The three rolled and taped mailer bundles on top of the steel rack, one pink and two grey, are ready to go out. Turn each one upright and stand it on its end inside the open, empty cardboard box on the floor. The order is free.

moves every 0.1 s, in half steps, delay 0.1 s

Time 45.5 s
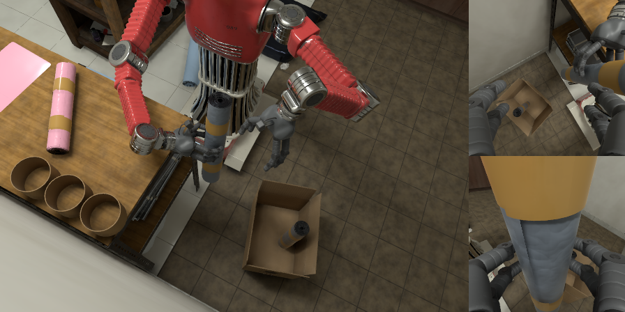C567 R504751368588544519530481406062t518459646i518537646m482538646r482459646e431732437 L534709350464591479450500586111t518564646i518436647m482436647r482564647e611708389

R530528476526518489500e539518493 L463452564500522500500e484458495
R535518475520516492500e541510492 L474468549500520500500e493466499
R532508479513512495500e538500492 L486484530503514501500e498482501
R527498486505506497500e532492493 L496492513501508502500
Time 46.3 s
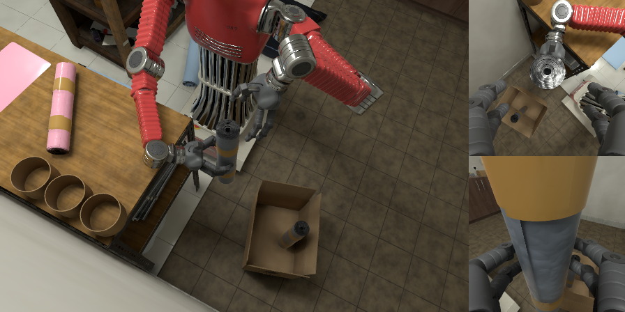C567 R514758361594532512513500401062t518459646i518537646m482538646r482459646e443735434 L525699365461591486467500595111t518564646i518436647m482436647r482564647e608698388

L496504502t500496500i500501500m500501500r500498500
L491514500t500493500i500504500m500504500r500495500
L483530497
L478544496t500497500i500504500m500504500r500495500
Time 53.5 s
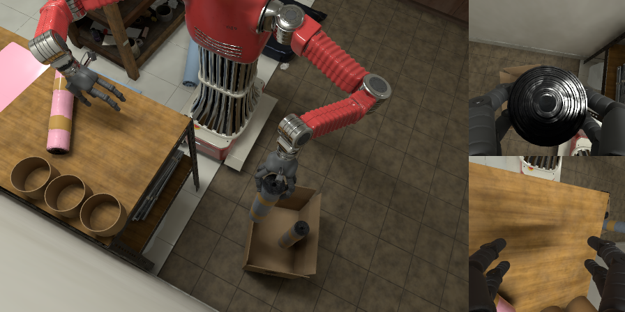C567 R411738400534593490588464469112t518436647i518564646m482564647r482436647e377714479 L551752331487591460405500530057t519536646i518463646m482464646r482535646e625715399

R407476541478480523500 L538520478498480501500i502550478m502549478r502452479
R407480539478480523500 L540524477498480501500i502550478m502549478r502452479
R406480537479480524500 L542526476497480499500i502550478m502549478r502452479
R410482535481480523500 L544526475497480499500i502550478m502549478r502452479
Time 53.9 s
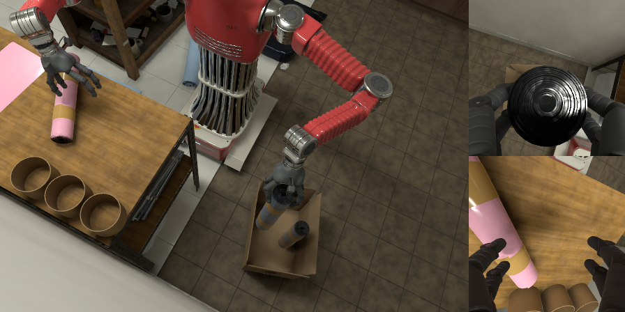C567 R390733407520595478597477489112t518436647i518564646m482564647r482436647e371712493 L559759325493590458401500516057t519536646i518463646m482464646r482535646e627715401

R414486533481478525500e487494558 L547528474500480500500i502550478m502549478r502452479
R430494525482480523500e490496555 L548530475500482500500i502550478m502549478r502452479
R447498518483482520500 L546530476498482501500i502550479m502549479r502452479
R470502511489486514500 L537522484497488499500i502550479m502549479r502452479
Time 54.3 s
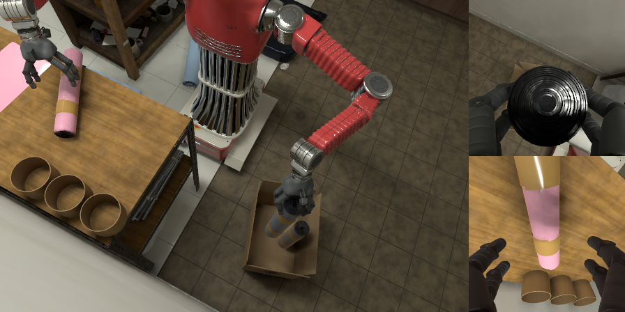C567 R373732413508594467600493506112t518436647i518564646m482564647r482436647e368711505 L569767319499591457400500501057t519536646i518463646m482464646r482535646e628716402

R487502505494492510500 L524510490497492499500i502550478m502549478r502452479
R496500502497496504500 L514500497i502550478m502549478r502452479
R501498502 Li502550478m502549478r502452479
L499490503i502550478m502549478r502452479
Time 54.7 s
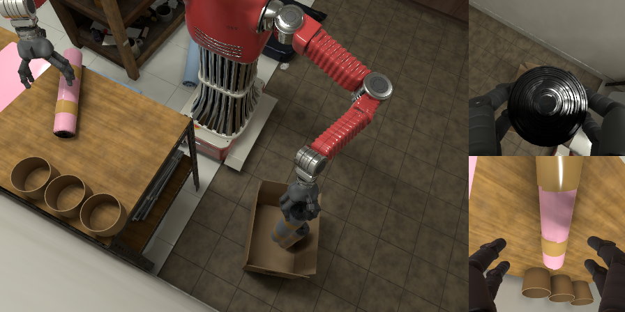C567 R369733413505593464599499512112t518436647i518564646m482564647r482436647e368712509 L574771316502590457400500496057t519536646i518463646m482464646r482535646e628717403

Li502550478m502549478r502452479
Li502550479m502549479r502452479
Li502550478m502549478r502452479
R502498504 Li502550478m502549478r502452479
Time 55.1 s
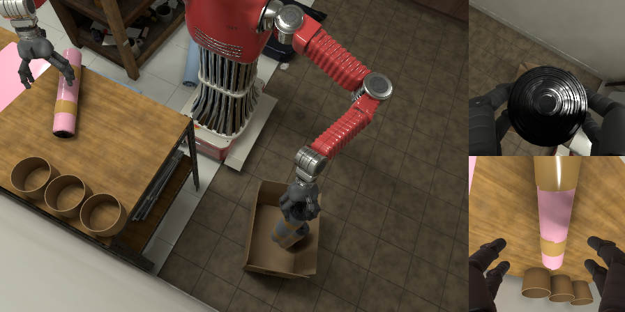C567 R370733413505593464599499512112t518436647i518564646m482564647r482436647e368712509 L574771316502590457400500496057t519536646i518463646m482464646r482535646e628717403

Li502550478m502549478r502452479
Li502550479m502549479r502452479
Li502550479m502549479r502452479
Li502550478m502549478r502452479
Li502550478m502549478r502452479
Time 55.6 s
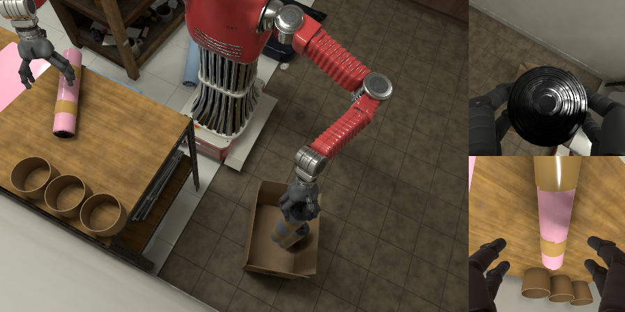C567 R370733413505593464599499512112t518436647i518564646m482564647r482436647e368712509 L574771316502590457400500496057t519536646i518463646m482464646r482535646e628717403

R501498506t500503500i500496500m500497500r500503500 L500496504501500502500i502550478m502549478r502452479
R502502513t500505500i500494500m500496500r500504500 L500506504503500501500i502550479m502549479r502452479
R505508522m500496500r500504500 L502526504503500501500i502550479m502549479r502452479
R508516534t500503500i500494500m500495500r500504500 L501552502504500503500i502550478m502549478r502452479
R513526538i500494500m500495500r500504500 L499576503504500503500i502550478m502549478r502452479
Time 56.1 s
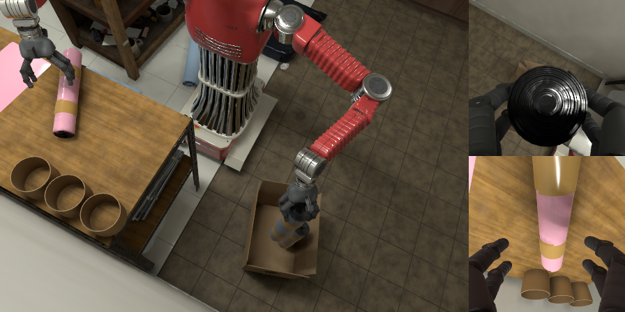C567 R370734415505593464599499512102t518441647i518559646m482560647r482439647e368713512 L574775316501591458400499496057t519536646i518463646m482464646r482535646e628718403

R514538536498500501500t500502500i500494500m500495500r500504500 L500588504i502550479m502549479r502452479
R511550526t500502500i500494500m500495500r500504500 L502596504i502550479m502549479r502452479
R510556511t500503500i500494500m500495500r500504500 L501594502i502550479m502549479r502452479e486522491
R508558498t500503500i500494500m500495500r500504500 L500596504i502550478m502549478r502452479
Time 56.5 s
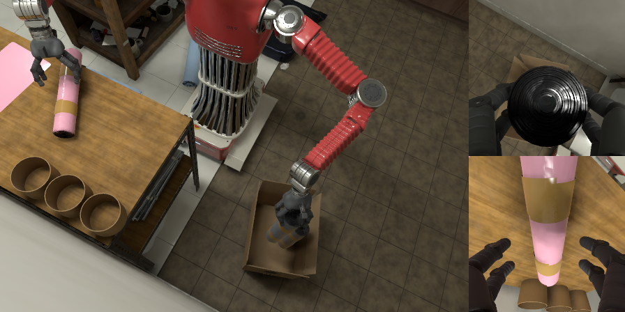C567 R373742422505593463599500512093t518443647i518552646m482554647r482444647e368715521 L574795316500592460400498496057t519536646i518463646m482464646r482535646e626724401

R504552491t500504500i500494500m500495500r500504500 L499594503i502550478m502549478r502452479
R502536490500502500500t500504500i500494500m500495500r500504500 L500596504500500500500i502550478m502549478r502452479
R503524492t500504500i500494500m500495500r500505500 L502598504i502550478m502549478r502452479
R503510496t500504500i500495500m500495500r500505500 L502594504i503550478m502549478r503452479
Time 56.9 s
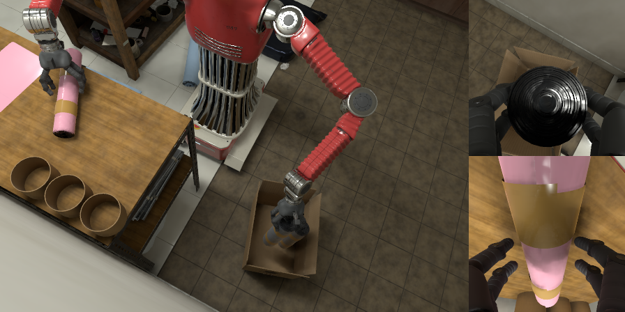C567 R374754420505593463599499511081t518448647i518545646m482548647r482449647e368719522 L574818316500592460400499496057t519536646i518463646m482464646r482535646e621731399

R501502502t500504500i500495500m500495500r500505500 L500596504i503550478m503549478r503452479
Rt500504500i500495500m500495500r500505500 L499594503i503550478m503549478r503452479
Rt500504500i500495500m500495500r500505500 L499596503i503550478m503549478r503452479
Rt500504500i500495500m500495500r500505500 L501596502i503550479m503549479r503452479
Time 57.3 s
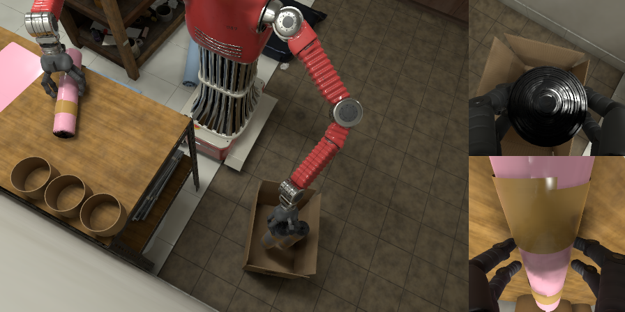C567 R374756419505593463599499511070t518453647i518539646m482543647r482454647e368719521 L574840316500592460400498496057t519536646i518463646m482464646r482535646e613742397

Rt500504500i500500501m500495500r500505500 L501592502i503550479m503549479r503452479
Rt500505500i500501500m500495500r500505500 L502588504i503550478m503549478r503452479
Rt500505500m500495500r500500499 L502580504i503550478m503549478r503452479
Rt500505500m500500499r500499500 L501562502t499466488i503550478m503549478r503452479
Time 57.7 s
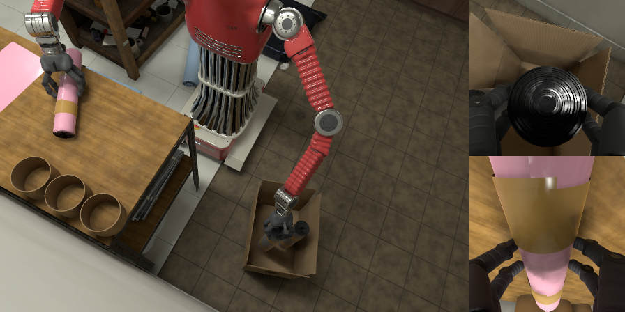C567 R374756419505593463599499511065t518458647i518538647m482538647r482459647e368719521 L574863317500592461400498496057t519536646i518463646m482464646r482535646e601755396

Rt500506499i500491499m500491499r500509499 L500540500i503550479m503549479r503452479
Rt500520496i500471493m500471493r500530494 L500516500i503550479m503549479r503452479
Rt500532490i500454483m500453482r500546484 Li503550478m503549478r503452479
Rt500536488i500450478m500449477r500551480 L500492500i503550478m503549478r503452479
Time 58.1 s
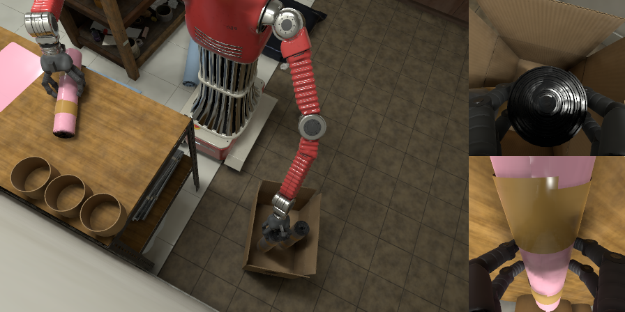C567 R374756419505593463599499511060t518461646i518537646m482537646r482460646e368719521 L574874317500592460400498496057t519536646i518463646m482464646r482535646e591763397

Li503550478m503549478r503452479
Li503550479m503549479r503452479
L502494499i503550479m503549479r503452479
L501498502i503550478m503549478r503452479
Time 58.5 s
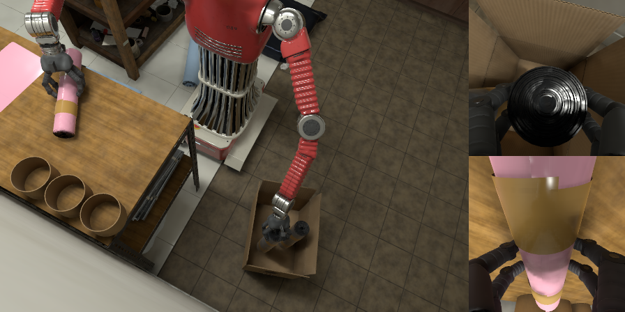C567 R374756419505593463599499511057t519462646i518536646m482536646r482461646e368719521 L574874317500592460400499496057t519536646i518463646m482464646r482535646e591763397

L501502502i503550478m503549478r503452479
L500502500i503550479m503549479r503452479
L500502500i503550479m503549479r503452479
L500504500i503550478m503549478r503452479
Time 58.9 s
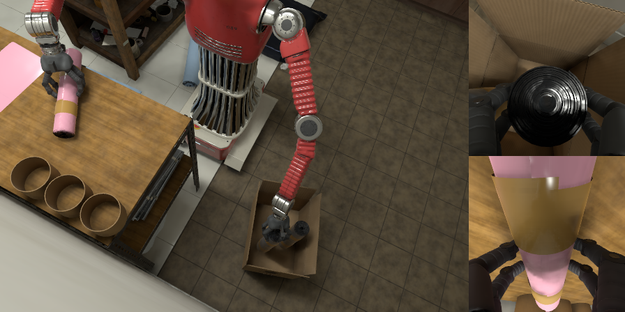C567 R374756419505593463599499511057t519462646i518536646m482536646r482461646e368719521 L574876317500592460400499496057t519536646i518463646m482464646r482535646e589765398

L501504502i503550478m503549478r503452479
L501504502i503550479m503549479r503452479
L503504501i503550479m503549479r503452479
L500510504i503550479m503549479r503452479
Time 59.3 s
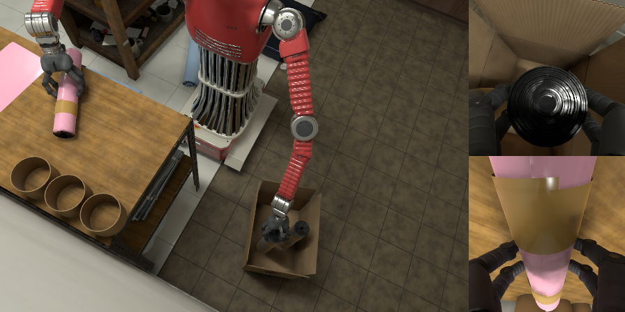C567 R374756419505593463599499511057t519462646i518536646m482536646r482461646e368719521 L574878316500592460400499496057t519536646i518463646m482464646r482535646e585767398

R501496502500500500500 L501496502i503550479m503549479r503452479
L500496504i503550479m503549479r503452479
Li503550479m503549479r503452479
Li503550479m503549479r503452479
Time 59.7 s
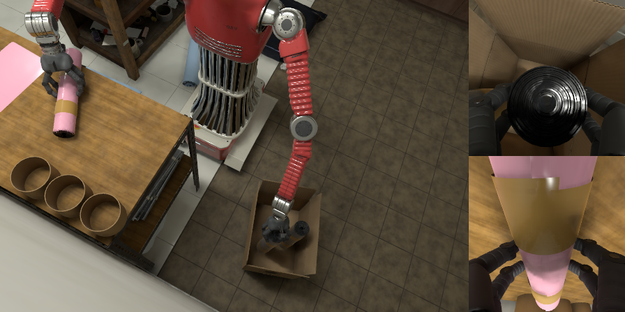C567 R374756419505593462599499511057t519462646i518536646m482536646r482461646e368719522 L574878316500592460400499496057t519536646i518463646m482464646r482535646e585767398

Li503550479m503549479r503452479
Li503550479m503549479r503452479
L501498502t499472491i503542485m503541485r503460485
L502498504t500489498i501517497m501517497r501484497
L502500504t500501500i500500501m500500501r500500501
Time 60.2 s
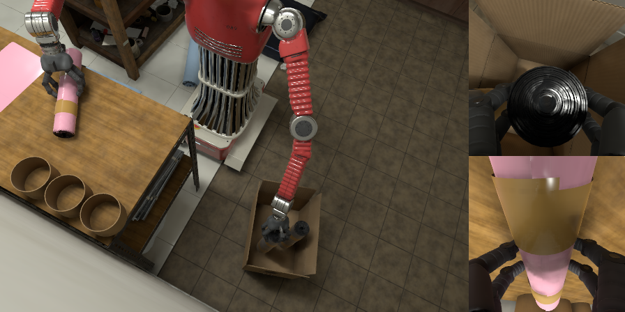C567 R374756420505592462599499511057t519462646i518536646m482536646r482461646e368719522 L574878316500592460400499496057t519536646i518463646m482464646r482535646e585767398

L501500502m500499500r500501500
L499498503i500499500
R502494499 L500488504t500499500m500500499
R504488500 L501472506t500502500i500498500m500498500r500501500
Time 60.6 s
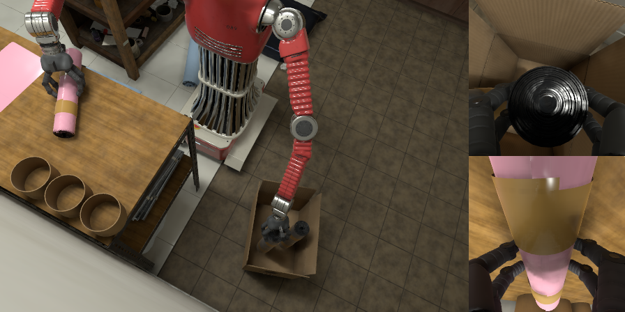C567 R374756419505593462599499511057t519462646i518536646m482536646r482461646e368719522 L574878317500592460400499496062t519539646i518460647m482462646r482537646e585767398

R510478497 L502444504t500506500i500495500m500494500r500507500
R516466496 L499420503t500510500i500491500m500490500r500511500
R530456493 L499402498t500511501i500490500m500489501r500515500
R542452490 L497392495t500510500i500489500m500489500r500513500
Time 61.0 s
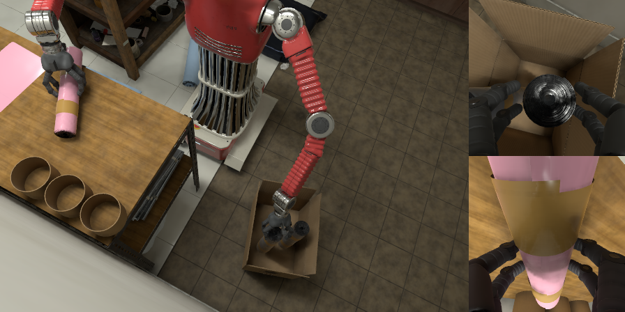C567 R376753419505593463599499511057t519462646i518536646m482536646r482461646e368719520 L574866317501592460400499496076t519547646i518454647m482454646r482546646e598758397

R555444485 L494386488t500510500i500489500m500490500r500510500
R564446481499500498500 L493390481t499510500i500489500m500489500r500509500
R574450478500502491500 L491388478t499509500i500490500m500490500r500508500
R578456476503504483500 L491392478t500506500
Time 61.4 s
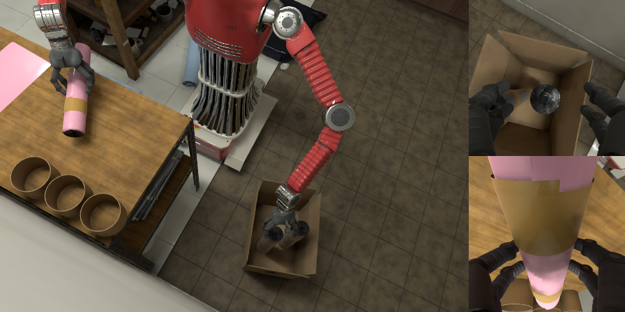C567 R389743415506593463599498511057t519462646i518536646m482536646r482461646e368717513 L572842314500592460400499496103t518560647i518440647m482441647r482560647e610745396

R585454472505506479500e507490440 L488388477
R588458470506506477500e510490436 L486390478500502500500
R590464470508506476500e513494437 L486392482500506500500
R595466467509506473500e519498432 L483390484502508499500
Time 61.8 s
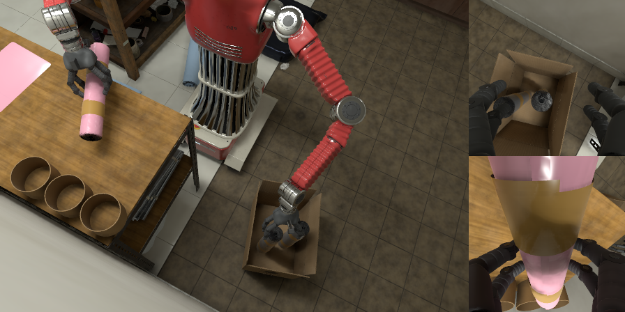C567 R407736408519592466598482506057t519462646i518536646m482536646r482461646e370716500 L570820309500592460400499497112t519564647i518436647m482437647r482563647e614736395

R602468463510506472500e523498427 L484386486502508499500
R601474464512506471500e525500431 L480392492502510499500
R601482464514506470500e531504428 L479390498500510500500
R601482464517506471500e534506431 L479390502500512500500
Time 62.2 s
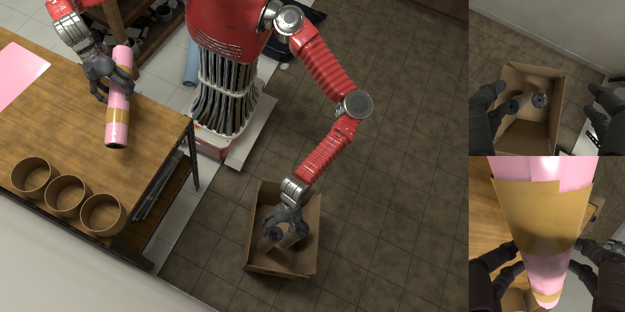C567 R429732400537589473592462499057t519462646i518536646m482536646r482461646e375716484 L565796307498592461400499504112t519564646i518436647m482437647r482563647e616728394

R601488464519506472500e541508427 L478394509503512501500
R600494462522506473500e545512430 L474394515502512499500
R597502461525508474500e548514432 L473396523502514499500
R594504463526508476500e551514438 L473400530502514499500
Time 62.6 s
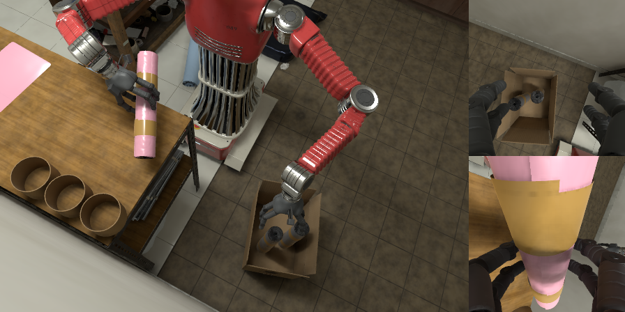C567 R451731392553583485582445487057t519462646i518535646m482536646r482461646e383717468 L560774309495592461401500513112t519564646i518436647m482437647r482563647e617721394

R588506466526508476500e553516441 L473404534502514499500
R586512467528508476500e555518445 L471406540502514499500
R580518468530510480500e557518448 L474412545502514499500
R578518469531510482500e558520455 L473414548503514501500
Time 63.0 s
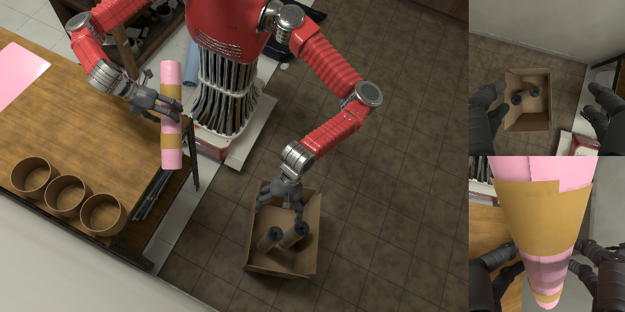C567 R470735384567575498571436469057t519462646i518535646m482536646r482461646e395721455 L554754316491593463403500524112t519564646i518436647m482437647r482563647e618716393

R573518472529510483500e558520459 L473418552503514501500
R569522472530512484500e558520464 L474422554502512499500
R565524473531512486500e559518465 L474426558502512499500
R563526474531512486500e559520470 L473430561502514499500
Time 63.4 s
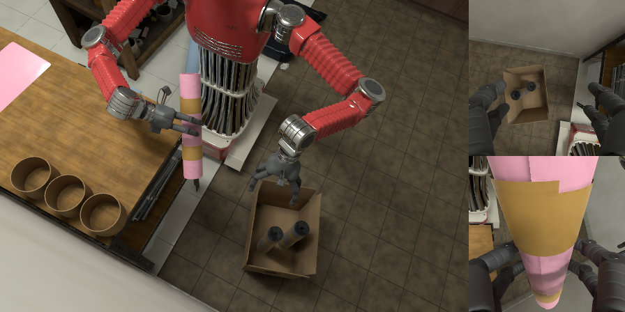C567 R486741378575565509559438449057t519462646i518535646m482536646r482461646e408725446 L548738327488593465406500533112t519564646i518436647m482437647r482563647e618711393

R560528476534514487500e556520473 L474432563502514499500
R555528476533516490500e555518476 L474436563502512499500
R553528477533516490500e555516481 L477440564502512499500
R553528480531516491500e554516483 L479444565503512501500
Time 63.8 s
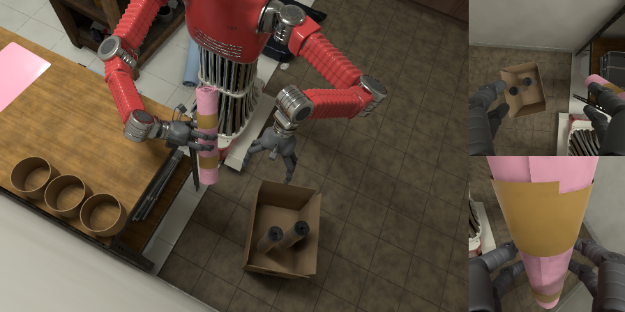C567 R499748372582555516548449429057t519462646i518535646m482536646r482461646e421729439 L542724340485593467409500542112t519564646i518436647m482437647r482563647e616707392

R551528481532516493500e554514486 L477448566503512501500
R548528480532518493500e552514487 L477452566502512499500
R546526481533520494500 L478456563502512499500
R544524484531520495500 L482460561502510499500e491476496
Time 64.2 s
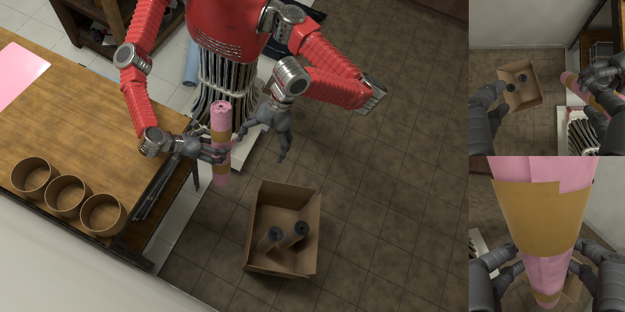C567 R510755368587546518536466413057t519462646i518535646m482536646r482461646e433732436 L537714354483594469413500550112t519564646i518436647m482437647r482563647e614703391

R545520483531520495500 L483466558502510499500e496470500
R545518483529520496500 L485472555502510499500e497474504
R544510484528520497500 L487480545503510501500e499482503
R545508486527520500500 L491488536503510501500e499488503
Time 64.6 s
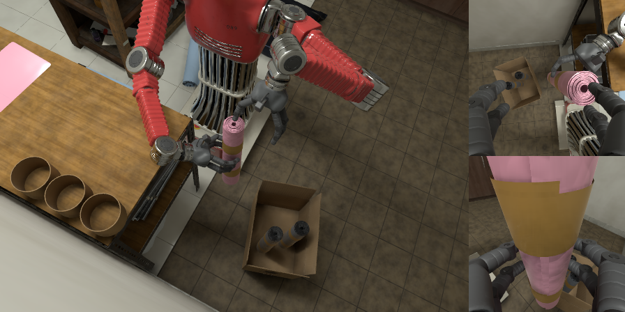C567 R519761364591539515521487403057t518462646i518535646m482536646r482461646e443734434 L534708365481594471417500556112t519564646i518436647m482437647r482563647e613698391

R532498488520514499500 L495494521502508499500e502490504
R524492494511510499500 L497498513e505492504
R513490498504506500500 Le507494505
hold
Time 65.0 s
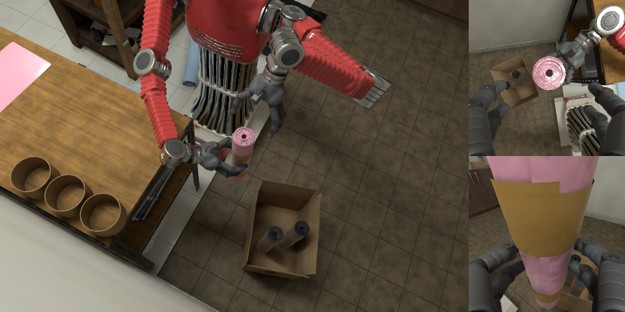C567 R526762361592537511512500401057t518462646i518535646m482536646r482461646e449735434 L532708369480594473420500560112t519564646i518436647m482437647r482563647e613695392

hold
hold
L499504498500502500500t500495500i500501500m500502500r500497500
L497514495500504500500t500492500i500504500m500504500r500495500
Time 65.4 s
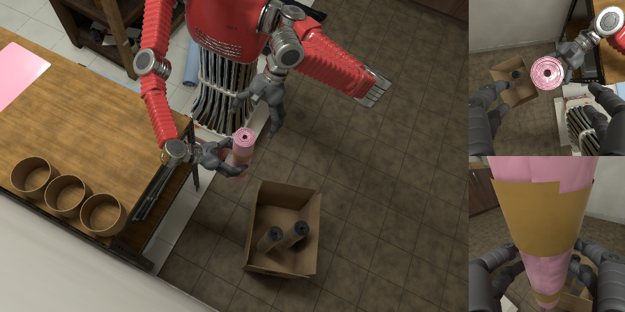C567 R526762361592537510511500401057t518462646i518535646m482536646r482461646e449735434 L532708369480594473420500560112t519564646i518436647m482437647r482563647e614695392

L494532488502508499500t500494500m500504500r500495500
L489546483502512499500i500503500m500504500r500495500
L485558480504514498500i500503500m500504500r500495500
L485562480501512497500t500499500i500504500m500504500r500495500
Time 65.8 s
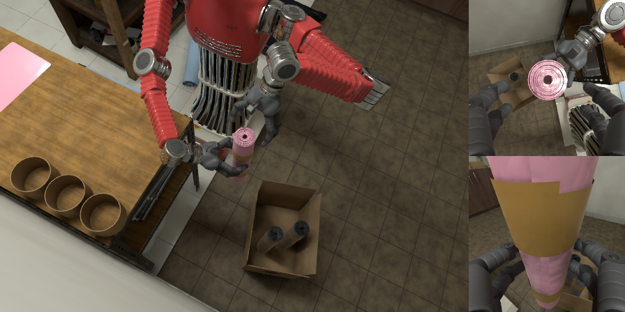C567 R526762361592537510511500401057t518462646i518535646m482536646r482461646e449735434 L530716365479595476424500565101t519557647i518440647m482441647r482557647e614698392

L486560485t500498500m500504500r500495500
L487556489500502500500t500497500i500504500m500505500r500495500
L492540493t500497500i500504500m500505500r500495500
L495522496t500497500m500505500r500495500
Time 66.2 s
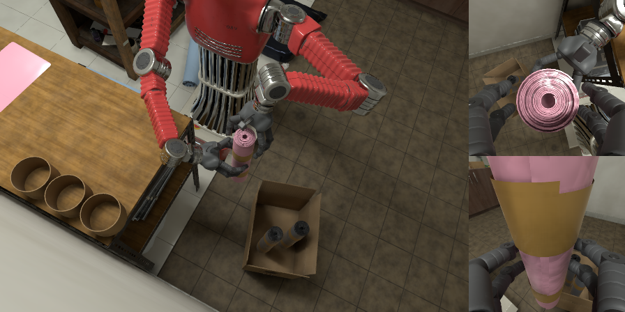C567 R526762361592537510511500401057t518462646i518535646m482536646r482461646e449735434 L527730362479595478427500568094t519555647i518444647m482447647r482551646e614703391

L498508501t500497500i500504500m500505500r500495500
Lt500497500i500504500m500505500r500495500
Lt500497500i500504500m500505500r500495500
Lt500496500i500504500m500505500r500495500
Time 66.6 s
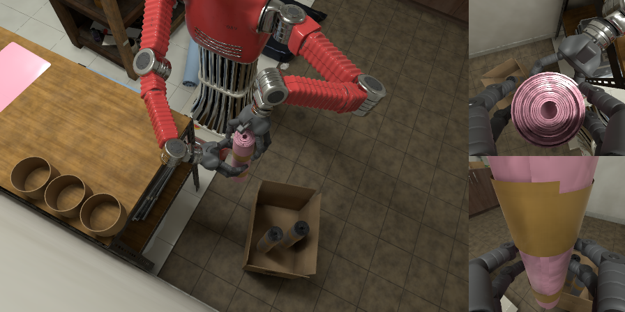C567 R526762361592537510511500401057t518462646i518535646m482536646r482461646e449735434 L527732361479595478427500568086t519551646i518449647m482453647r482545646e614705391

Lt500496500i500504500m500505500r500495500
Lt500496500i500504500m500505500r500495500
L501496502t500497500i500504500m500505500r500495500
Lt500497500i500504500m500505500r500495500
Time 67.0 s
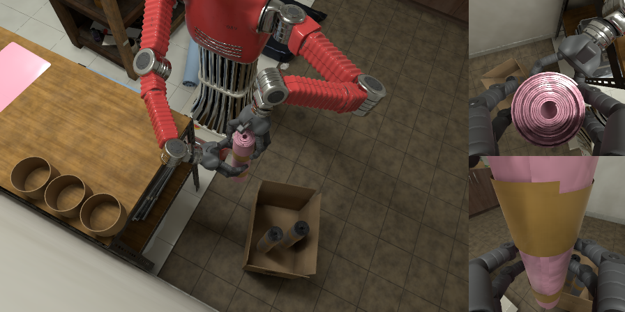C567 R526762361592537510511500401057t518462646i518535646m482536646r482461646e449735434 L527732361479595478427500568076t519546646i518453647m482458647r482540646e614705391

Lt500496500i500504500m500505500r500495500
Lt500495500i500505500m500505500r500499500
Lt500495500i500505500m500505500r500501500
Lt500495500i500505500m500505500r500501500
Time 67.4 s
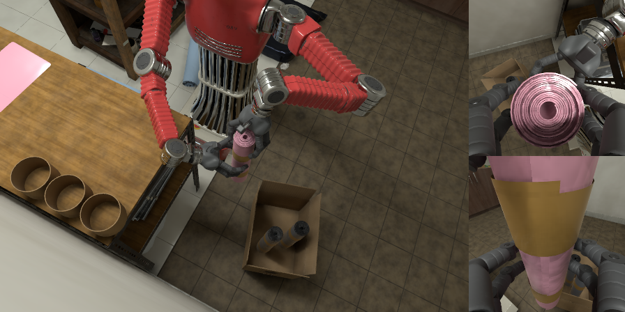C567 R526762361592537511511500401057t518462646i518536646m482536646r482461646e449735434 L527732361479595478427500568066t519541646i518458647m482464647r482537647e614705391

Lt500495500i500505500m500501500
Lt500495500i500505500
Lt500501500i500505500
Lt500501500i500505500
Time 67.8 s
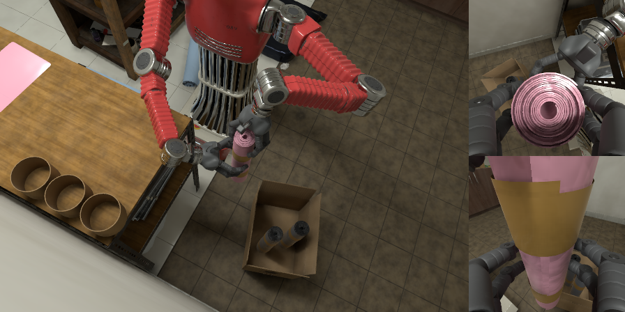C567 R526762361592537511511500401057t518462646i518536646m482536646r482461646e449735434 L527732361479595478427500568057t519537647i518464647m482464647r482538647e614705391

Li500505500
Lt500492499i500510498m500510498r500490499
Lt500478495i500529491m500530491r500470492
Lt500466489i500545480m500545481r500453482
Lt500464487i500549476m500548477r500451478
R501496502t500527493i501461486m501460486r501539488
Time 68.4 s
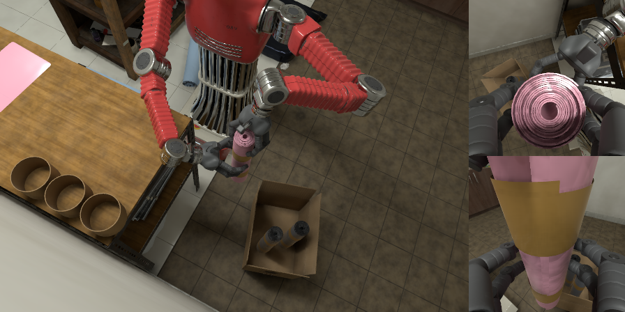C567 R526762361592537510511500401057t518462646i518535646m482536646r482461646e449735434 L527732361479595478427500568051t519535646i518468646m482467646r482535646e614705391

R501498502t500509499i500486498m500486498r500514498
Rt500499500i500500501m500500501r500500501
R499498503i500501500m500501500r500499500
R497496504
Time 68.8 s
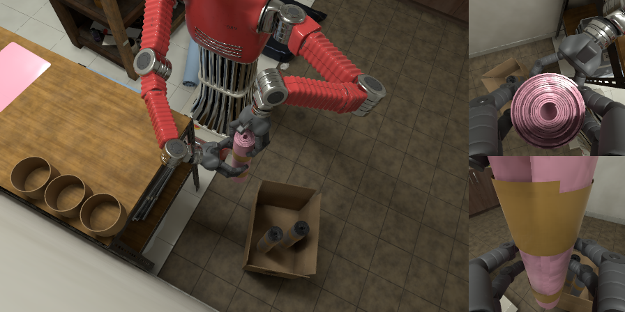C567 R526762361592537511511500401060t518461646i518537647m482537647r482460646e450735434 L527732361479595478427500568050t519534646i518468646m482468646r482534646e614705391

R487492502t500500499 L501494502
R476488501t500498500i500501500m500501500r500498500 L506496499
R468484499t500494500i500507500m500507500r500494500 L514504497498492501500
R465484498t500489500i500511499m500512499r500491500 L521510494498480501500
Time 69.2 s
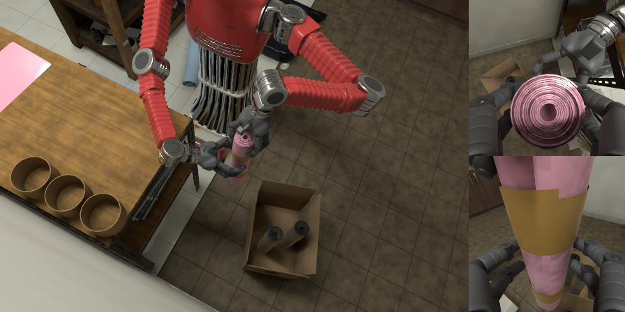C567 R524761361592537510511500401066t518459646i518540647m482539647r482459646e448735434 L527733361479595478427499569050t520534646i518468646m482468646r482535646e614705391

R468484499t500489500i500514499m500512499r500489500 L525516492498470501500
R470484499t500490501i500512500m500511500r500489500 L529520490498464501500
R475486499t500491500i500510500m500511500r500489500 L533524490499462498500
R478488500t500490500i500509500m500511500r500489500 L533526490499460498500
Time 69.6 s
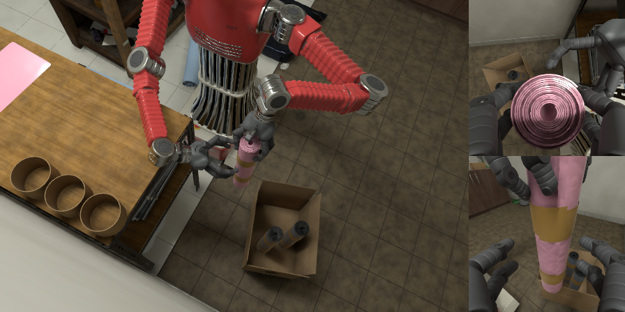C567 R517758360592537510511500401092t518446646i518554646m482552646r482447647e444733434 L532738358483595474415500553050t520534646i518468646m482468646r482535646e618707393

R480490501i500507500m500509500r500492500 L532526488498460501500
R480490501m500505500 L534526487498460501500
R485490501 L535526489498462501500e515502512
R485490501 L533526490500462500500
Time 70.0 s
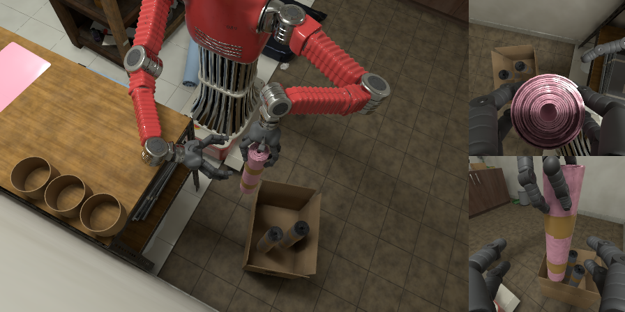C567 R512757359592537510511500401110t518437646i518563647m482563647r482436647e442732434 L539746355492595470403500525050t520534646i518468646m482468646r482535646e621709396

R487490500 L536526491500460500500
R487490500 L536528491499462498500
R487490502 L536530491497462499500
R489492501 L535526489498462501500
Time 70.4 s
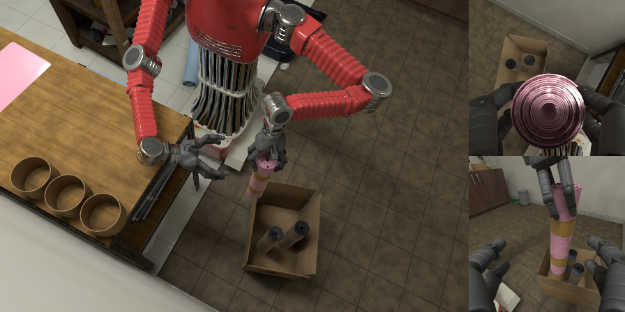C567 R509755359592537511511500401111t518437646i518564647m482564646r482436647e441731434 L547754352501595469400500497050t520534646i518468646m482468646r482535646e623710398

R489492501 L536526491498460501500
R490492503 L537528490498460501500
R490492503 L538528492499460498500
R492492502 L537528492499462498500
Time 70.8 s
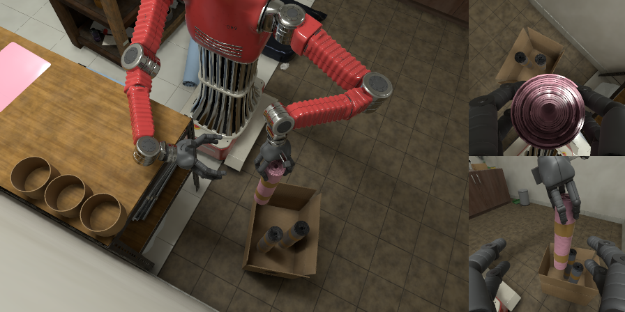C567 R507754359592537510511500401111t518437646i518564647m482564646r482436647e440731434 L555762349510595469405499468050t520534646i518468646m482468646r482535646e625713399

R494492501 L538528492498462501500
R492494502 L541528492498460501500
R493494504 L542528494498462501500
R495494503 L540530495500462500500
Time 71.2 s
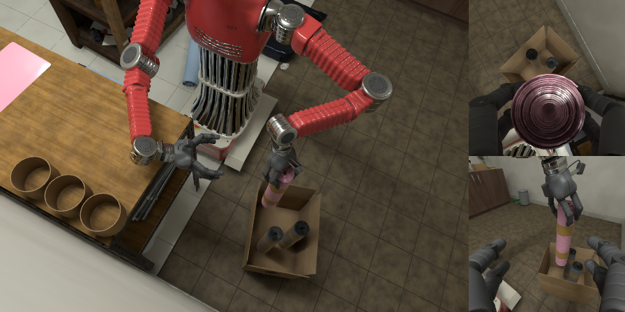C567 R505753358592537510511500401111t518437646i518564647m482564646r482436647e439730434 L564770347518595473419499442050t520534646i518468646m482468646r482535646e626715400

R495494503 L543530496499460498500
R496494502 L546528499499462498500
R495494503 L547526500498464501500
L547524503498466501500i501548475m501548477r501452478
